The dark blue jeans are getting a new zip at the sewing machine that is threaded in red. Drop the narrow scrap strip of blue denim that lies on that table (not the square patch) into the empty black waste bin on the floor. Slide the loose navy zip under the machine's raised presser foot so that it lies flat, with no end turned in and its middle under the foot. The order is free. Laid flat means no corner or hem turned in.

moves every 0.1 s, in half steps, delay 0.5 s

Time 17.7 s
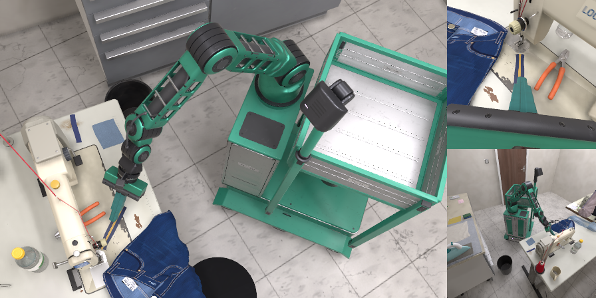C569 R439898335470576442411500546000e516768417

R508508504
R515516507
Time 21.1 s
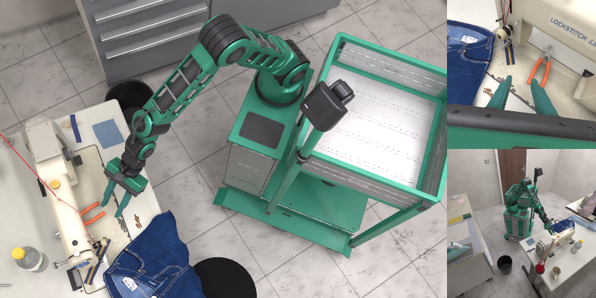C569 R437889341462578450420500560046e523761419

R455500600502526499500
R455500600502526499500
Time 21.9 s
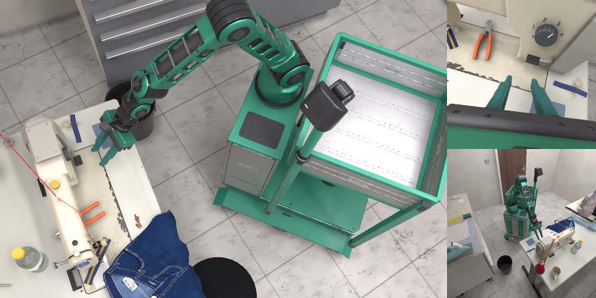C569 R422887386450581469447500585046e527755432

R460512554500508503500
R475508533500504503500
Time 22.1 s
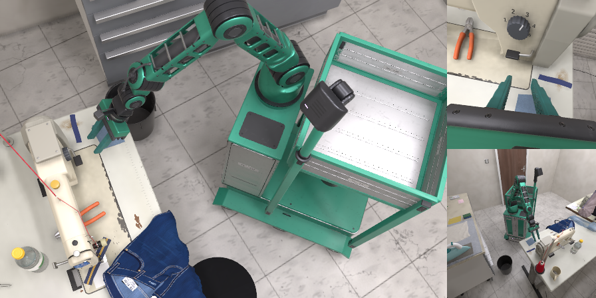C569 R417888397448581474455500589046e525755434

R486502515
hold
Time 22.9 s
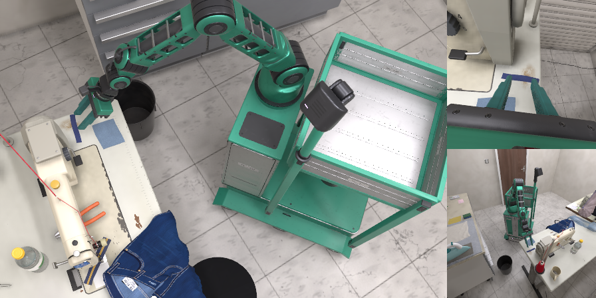C569 R403892417444580479465500594046e516760440

R480526490
R488518494
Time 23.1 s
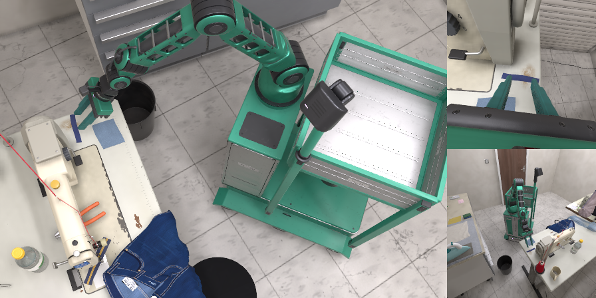C569 R402892417444580479465500594046e516760440

R494516495
R499514496
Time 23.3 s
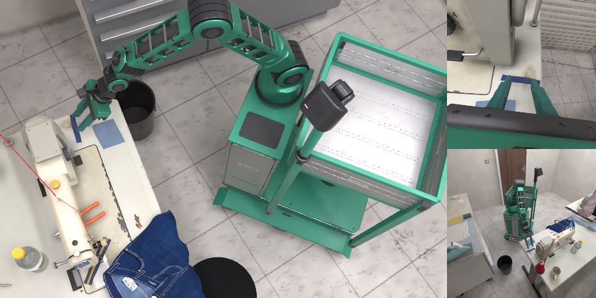C569 R400895416444580479465500594046e514762438

R500512497
R502504499500498500460
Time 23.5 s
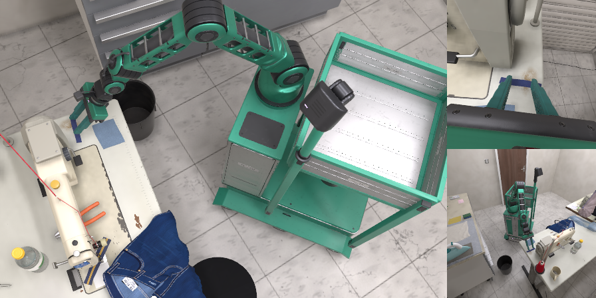C569 R397898415445580479464500593046e510764437

R504502499500498500490
R504502499500500500490
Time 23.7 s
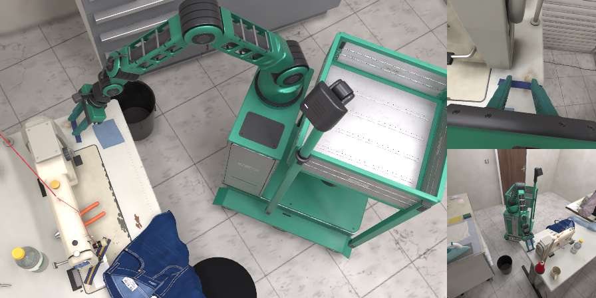C569 R396900415444580479464500593046e508766437

R504502499500500500490
R504502499502500499490
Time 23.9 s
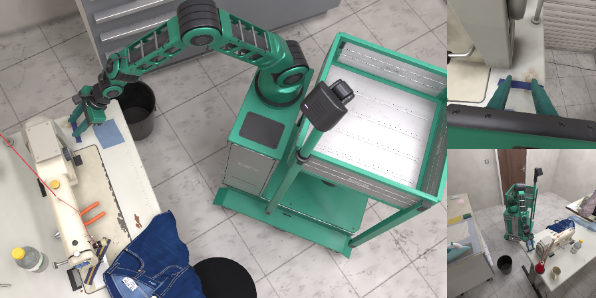C569 R396902414444580479464500593046e507768436

R504502499502500499490
R503502500499500498490
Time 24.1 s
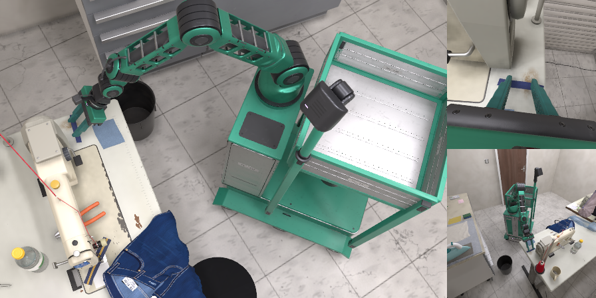C569 R396902414444580478464500593046e506768436

R503502500499500498490
R503498500500500500490
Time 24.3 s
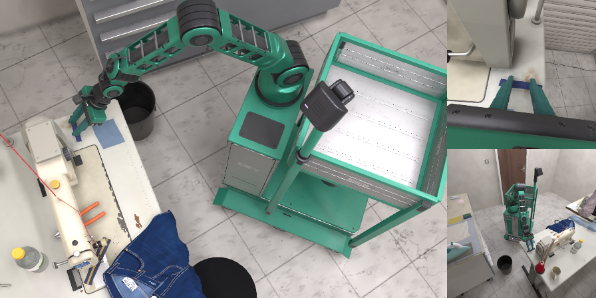C569 R396902414444580478464500593036e507768437

R507484500500500500492
R510464503500500500492
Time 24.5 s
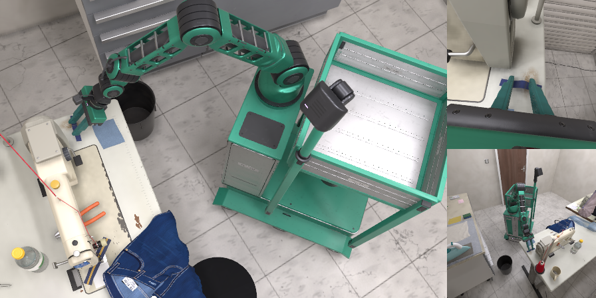C569 R396902414444580479464500593034e507768436

R515442514500500500492
R519434523
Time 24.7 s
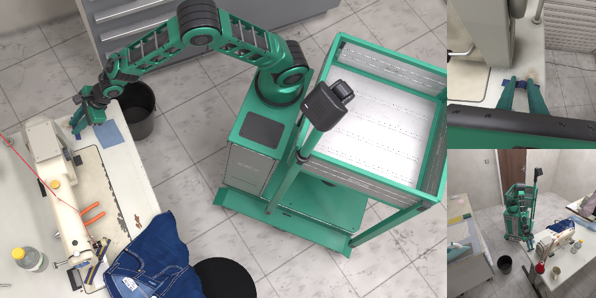C569 R396902415444580478464500593016e507768437

R519444523500500500495
R515462517
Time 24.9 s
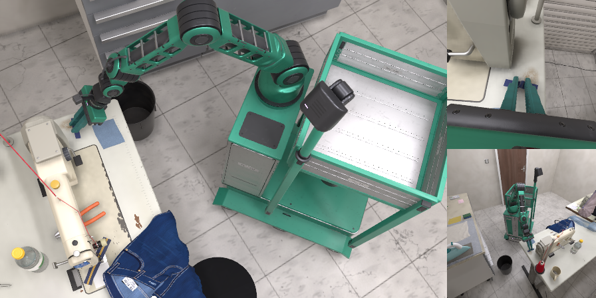C569 R396902415444580478464500593016e507768437

R507480510
hold
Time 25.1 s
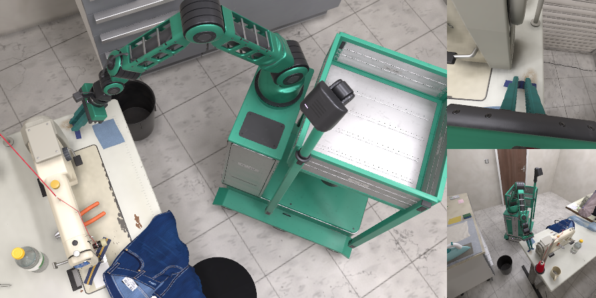C569 R397898415444580478464500593014e509766438

hold
hold
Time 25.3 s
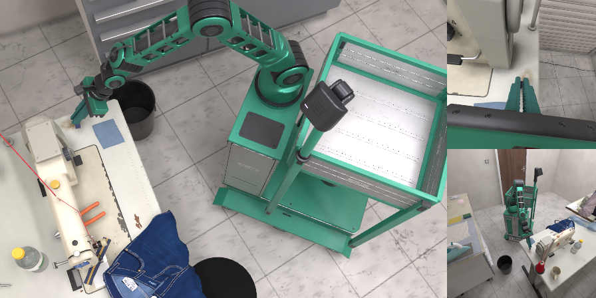C569 R399891418444580478464500593006e513761440

hold
hold
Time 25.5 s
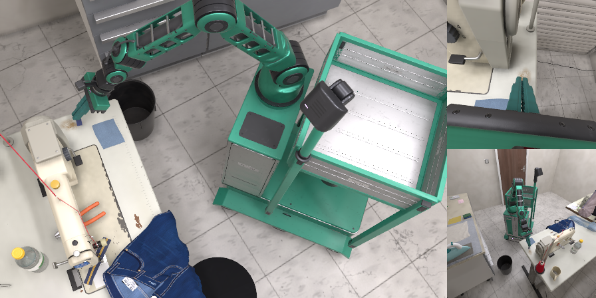C569 R400887419444580478464500593003e516759441

hold
hold
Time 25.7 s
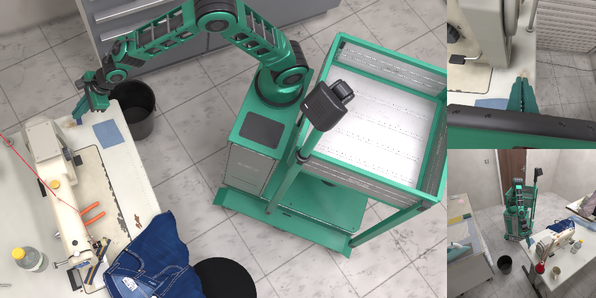C569 R400887420444580478464500593003e517758442

R502496499
hold
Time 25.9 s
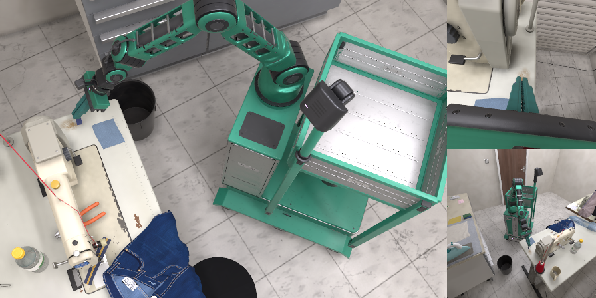C569 R400887420444580478464500593003e517759442

hold
hold
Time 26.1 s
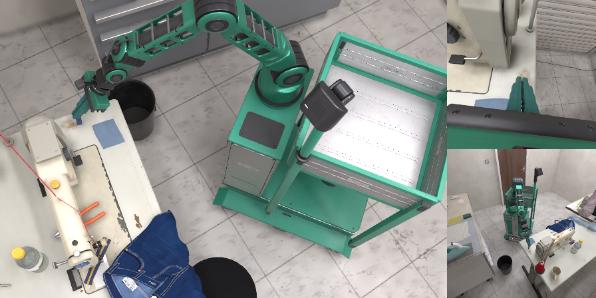C569 R400887420444580478464500593003e517759442

R508498521502506499500
R514498547502512499500
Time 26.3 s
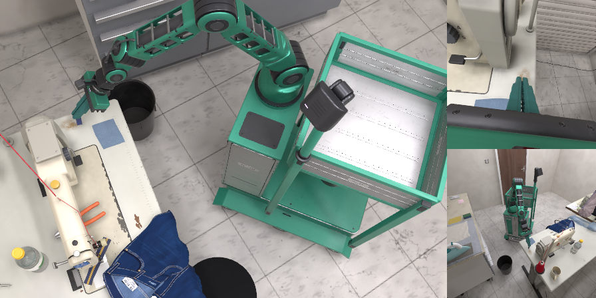C569 R400887420444580478464500593003e517759442

R520496575499518498500
R527498594500522497500
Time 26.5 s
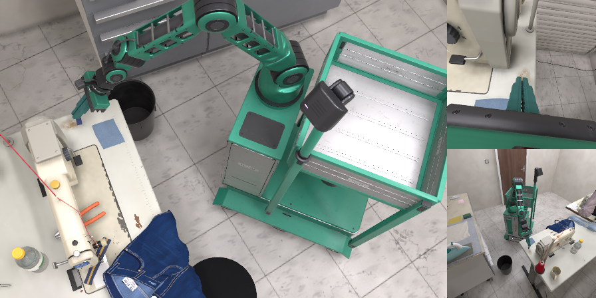C569 R400887420444580478464500593003e517758442

R531498609500524497500
R532500611500526497500
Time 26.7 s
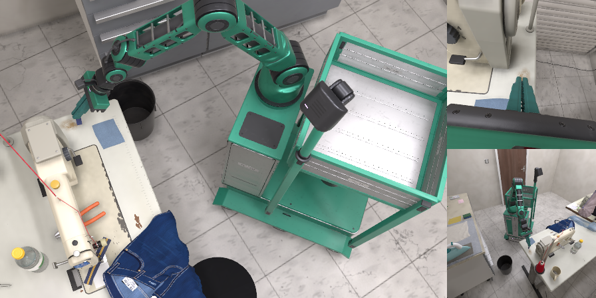C569 R400887420444580478464500593003e517758442

R531506613500528497500e484508519
R532514611500526497500
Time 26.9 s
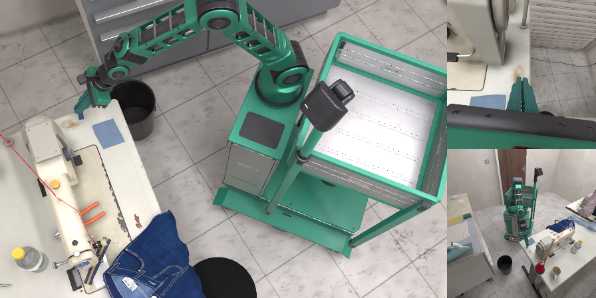C569 R402887426444581482469500595003e518757443

R530530605502524496500
R530544605502524496500
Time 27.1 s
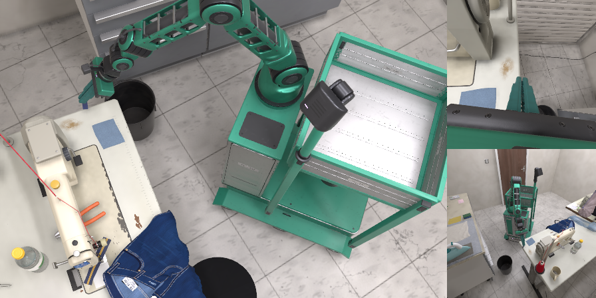C569 R405887438443581486477500597003e520756446

R526562590500522497500
R523576578502520499500
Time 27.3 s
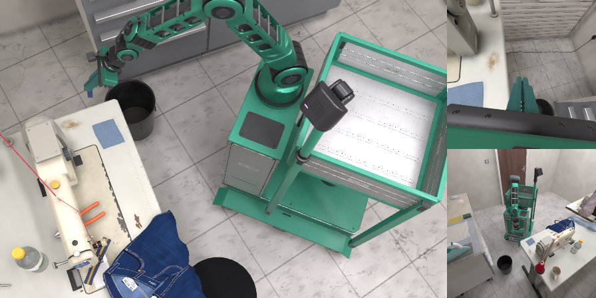C569 R408887450443582492487501599003e522754449

R517590560502514499500
R515600544500510497500
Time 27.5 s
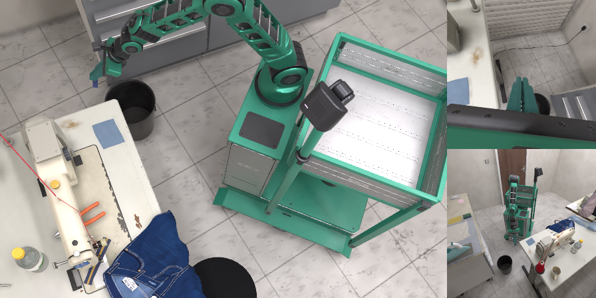C569 R411890462443582497497501600003e523754451

R511606529500506497500
R507606520502504499500e405592506
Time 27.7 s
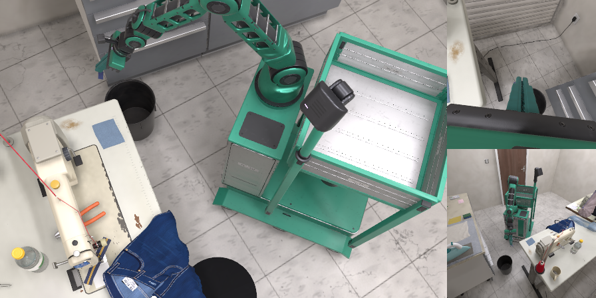C569 R414895472444583502505501600003e521755453

R506610515500504500500e408600506
R505612514499504498500e411606511
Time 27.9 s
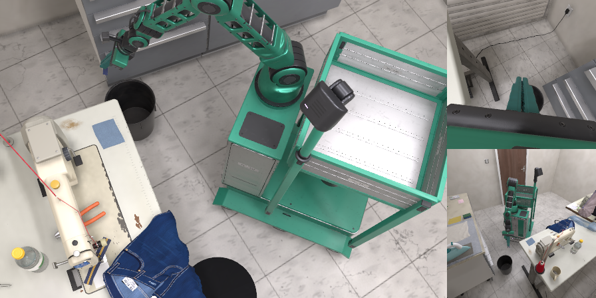C569 R416904480445583506512500599003e515758455

R506606515
R506608515502502499500
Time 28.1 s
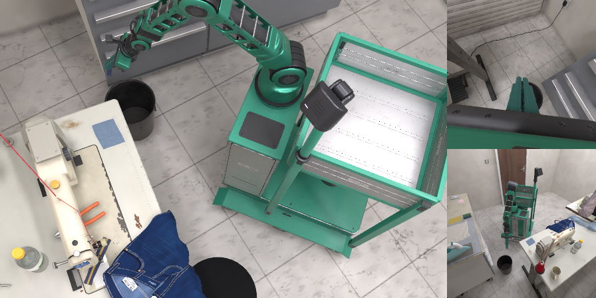C569 R417916485446584508515500599003e507764456

R506610515500504500500
R505608514499504498500
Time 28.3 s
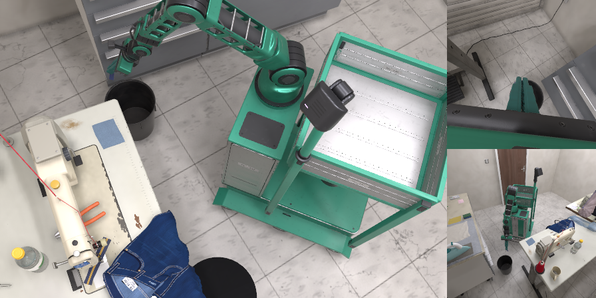C569 R418928486447584509516500599003e499772457

R506606518
R506608515500502500500e450622517
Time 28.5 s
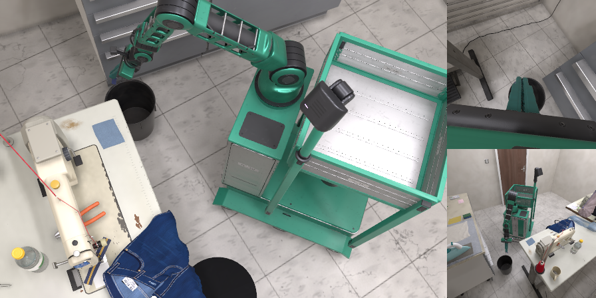C569 R418940488448585509517500599003e491781458

R506612515500504500500e455628513
R506610515502504499500e465626516
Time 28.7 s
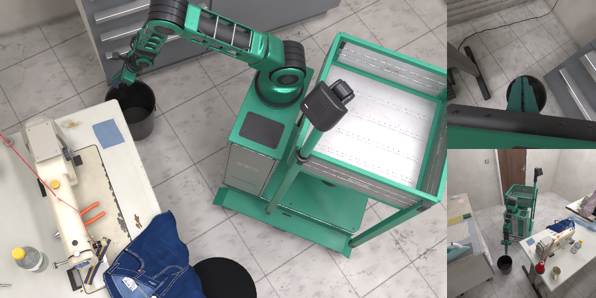C569 R419952490448585510518500598003e484791459

R506606518500504497500e471624521
R506608518e478626521
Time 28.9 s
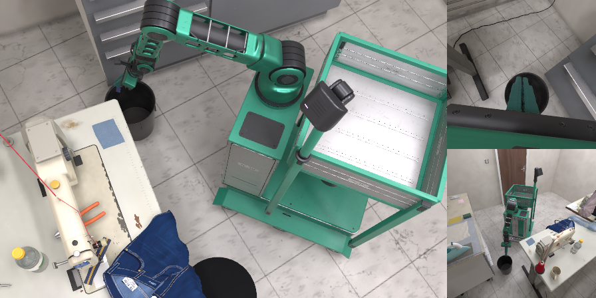C569 R419964492449586510519500598003e478801461

R505604516500504500500
R505594514500504500500
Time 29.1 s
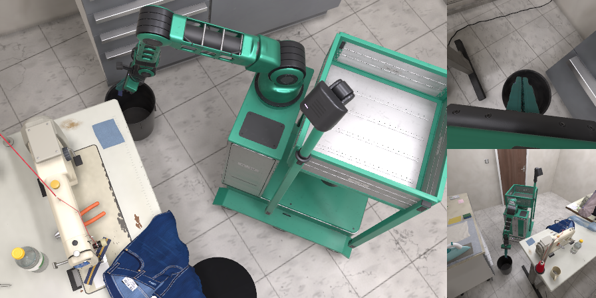C569 R420976493449586510520500598003e474812463

R506572511
R505544506
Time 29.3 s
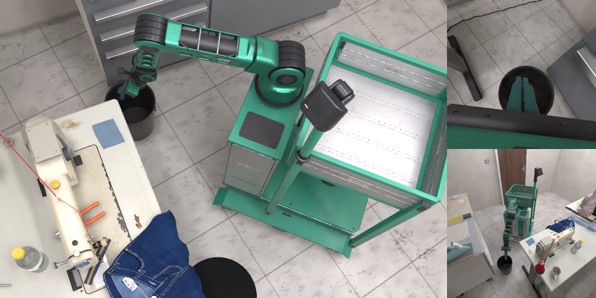C569 R420988495450586511521500598003e470823464

R502520503
hold
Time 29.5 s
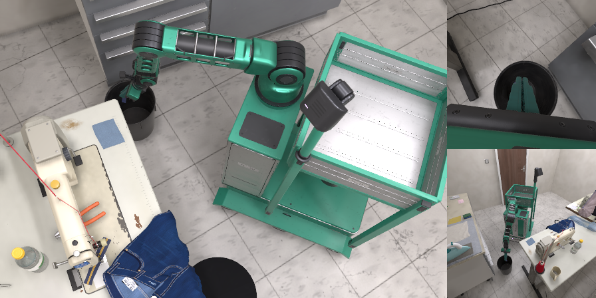C569 R420999497451587511522500597003e468835466

hold
hold
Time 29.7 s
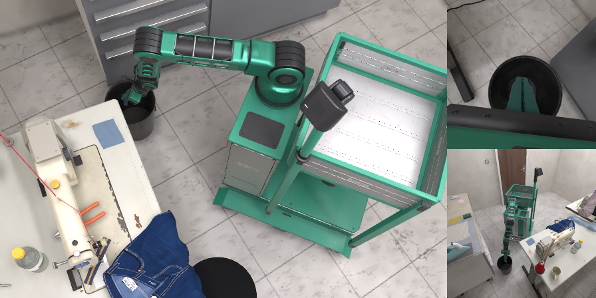C569 R421999499452587512524500597003e467846468

hold
hold
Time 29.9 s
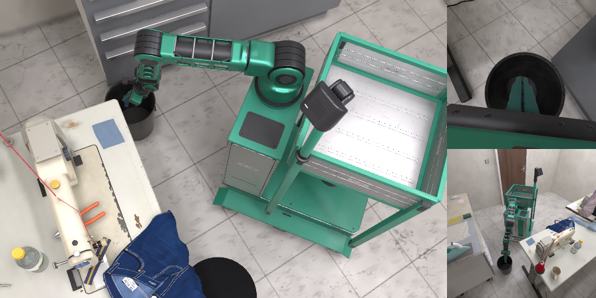C569 R421999499452587512524500597003e467851469

R500498500
hold
hold
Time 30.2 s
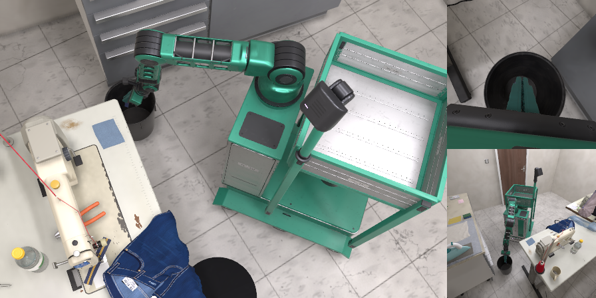C569 R421999499451587512524500597003e467852469

hold
hold
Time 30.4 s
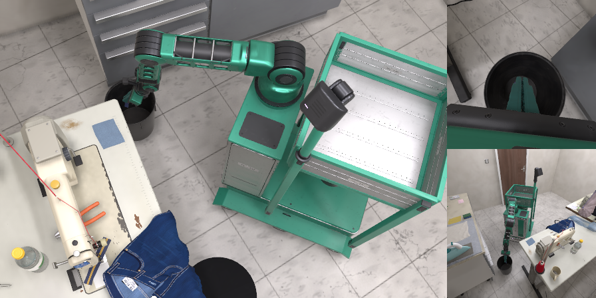C569 R421999499451587512524500597003e467852469

R500496500500500500540
R500496500500500500540
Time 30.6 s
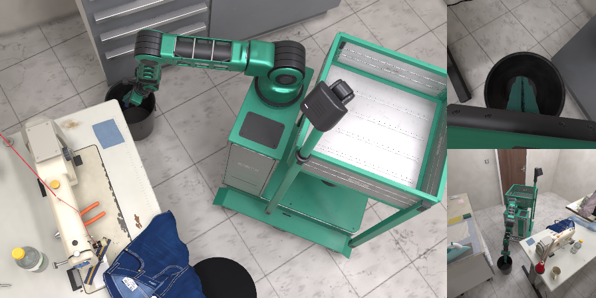C569 R421999499451587512524500597003e467852469

R500498500500502500540
R503498500500502500540
R503498500500500500540
